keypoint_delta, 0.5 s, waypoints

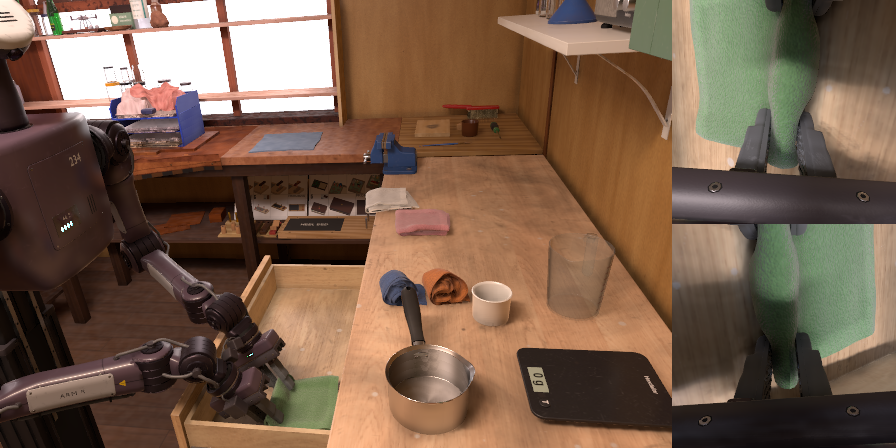R -184 767 751, 57 82 6, 82 -56 -12, 18. L -170 766 842, 53 82 -22, -82 56 12, 19. Base. Camera 1514, -3 42 91, 100 7 0

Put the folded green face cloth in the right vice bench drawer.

R501492501472512502486513501 L502491498471513506486514504 B500500500
